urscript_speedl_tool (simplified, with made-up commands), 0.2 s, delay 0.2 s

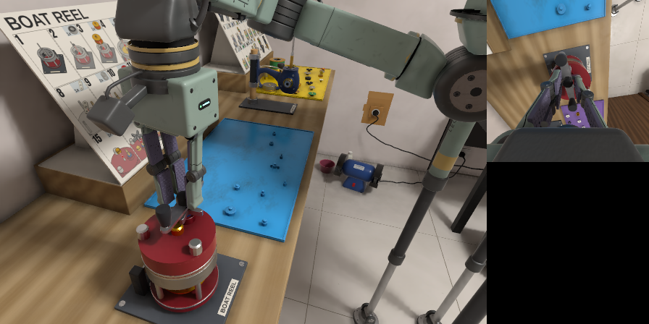R -72 224 279, 0 100 0, 87 0 -50, 22. Camera 387, 1 55 84, 100 -1 0

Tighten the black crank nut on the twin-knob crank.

speedl(in_tool([-0.002, -0.004, 0.000, -0.01, -0.02, -2.01]), a=5)
rq_move(208)
